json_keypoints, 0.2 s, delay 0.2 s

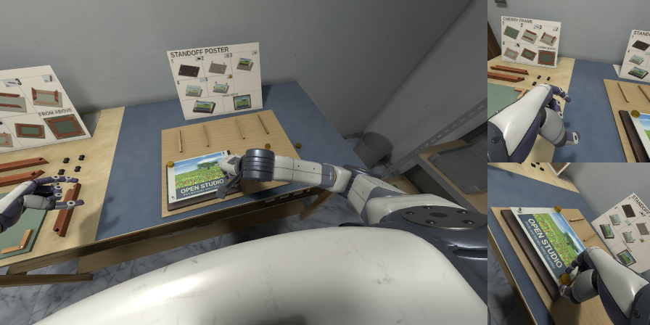R 394 -45 68, 0 -1 -100, 88 47 0, 15, tips 15 26 124, 16 66 126, 7 45 69, -10 42 62, -21 41 56. L 428 401 150, 28 -58 -77, -90 -44 0, 38, tips 11 -9 124, 21 -88 125, 5 -36 72, -9 -34 63, -20 -35 59. Base. Head -15 56. Camera 118 -18 584, 54 -14 -83, -26 -97 0
{"right": {"points": [394.2, -44.4, 188.2, 378.8, -53.6, 68.3, 409.7, -37.2, 68.2], "thumb": [15.2, 25.6, 124.5], "index": [15.6, 66.0, 125.6], "middle": [6.8, 45.1, 69.1], "ring": [-9.9, 42.2, 62.2], "little": [-21.3, 40.8, 56.0]}, "left": {"points": [393.6, 470.2, 242.0, 401.8, 388.3, 150.0, 453.5, 413.7, 150.1], "thumb": [11.2, -9.3, 124.0], "index": [21.3, -88.0, 125.0], "middle": [5.3, -35.8, 72.0], "ring": [-9.0, -34.4, 63.0], "little": [-20.3, -35.1, 58.7]}, "base": [0.0, 0.0, 0.000], "head": [-0.262, 0.979]}

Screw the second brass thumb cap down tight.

{"right": {"points": [394.3, -44.4, 188.3, 381.7, -52.0, 68.4, 406.9, -38.7, 68.3], "thumb": [-2.2, 31.2, 124.1], "index": [31.8, 60.3, 125.2], "middle": [6.8, 45.0, 68.7], "ring": [-9.9, 42.1, 61.8], "little": [-20.9, 40.8, 56.0]}, "left": {"points": [393.7, 470.2, 241.9, 402.0, 388.4, 150.0, 453.4, 413.6, 150.0], "thumb": [11.4, -9.3, 123.5], "index": [21.7, -87.5, 125.4], "middle": [5.4, -35.6, 72.4], "ring": [-9.1, -33.9, 63.8], "little": [-19.7, -35.2, 58.6]}, "base": [0.0, 0.2, 0.000]}
